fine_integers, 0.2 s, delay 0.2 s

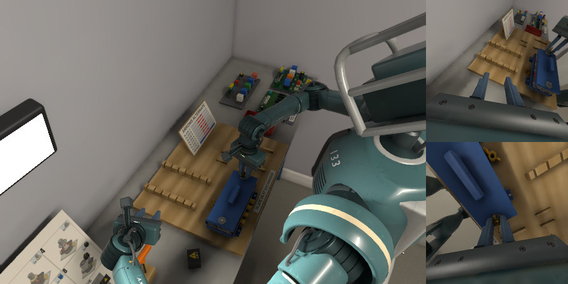R 380 -61 110, 0 0 -100, 99 -11 0, 16. L 489 270 166, 37 -74 -56, -89 -45 0, 34. Base. Camera 69 565 946, 41 -57 -71, -80 -60 2
37954,-6062,10974,23411,20902,-41,1586,48934,26989,16566,20497,-12666,10922,3413,0,0,0

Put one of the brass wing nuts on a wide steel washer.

37952,-6064,10861,28854,12251,45,0,48950,26980,16548,20496,-12663,10918,3413,-13,13,0
